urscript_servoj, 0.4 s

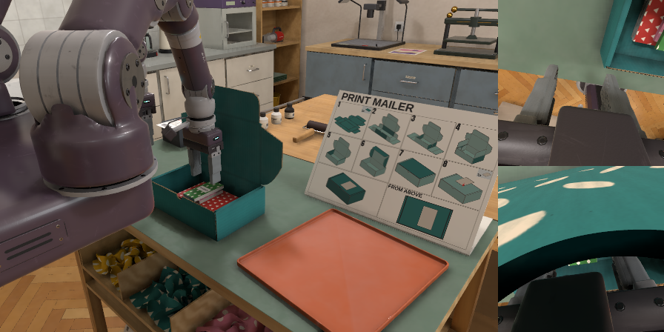R joints -35 54 26 65 -1 35 36, 456 83 96, 1 0 -100, -1 -100 0, 61. L joints 10 25 29 108 0 18 -11, 386 246 172, -1 0 -100, -1 -100 0, 52. Torso joints 812. Base. Camera -140 -610 524, 67 61 -41, 67 -74 -2
servoj([-0.6053, 0.9463, 0.4465, 1.1347, -0.0139, 0.6022, 0.6259]) # right
rq_move(89) # right
servoj([0.1724, 0.4367, 0.5068, 1.8906, -0.0003, 0.3155, -0.1863]) # left
rq_move(115) # left
set_torso([0.812])
set_base([0.000, 0.000, 0.0000])

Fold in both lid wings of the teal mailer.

servoj([-0.6058, 0.9443, 0.4478, 1.1334, -0.0137, 0.6055, 0.6259]) # right
servoj([0.1725, 0.4423, 0.4945, 1.8987, -0.0003, 0.3158, -0.1863]) # left
set_torso([0.857])
set_base([0.000, 0.000, 0.0001])
